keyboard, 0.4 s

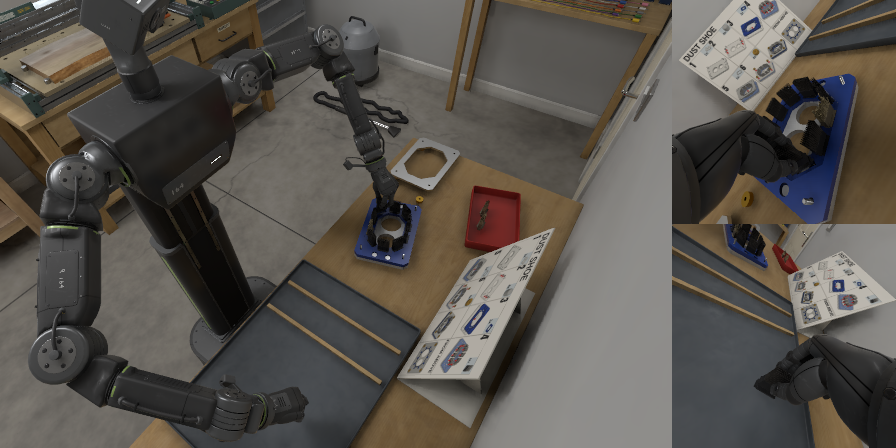R -145 927 243, -1 100 0, 90 1 44, 5, tips 12 29 105, 21 46 106, 5 48 106, -8 36 47, -18 35 43. L 96 952 851, -1 100 -1, -57 0 82, 5, tips 12 -29 105, 20 -45 106, 5 -47 105, -8 -36 47, -18 -35 43. Base. Camera 1873, -4 78 63, 100 5 0

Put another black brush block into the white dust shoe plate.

R> x5 L> f6 x5
